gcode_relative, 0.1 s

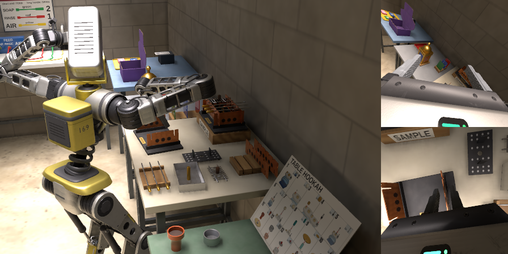R 339 -129 967, 39 -21 -90, -49 -87 0, 26. L 253 277 1300, 97 -5 -23, 2 -96 29, 110. Base. Camera -924 -1250 1705, 72 56 -41, 61 -79 -1

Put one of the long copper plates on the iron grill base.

T1 G91 G1 X11.2 Y-15.8 Z1.5 A0.0 B0.0 C3.8 S25.7
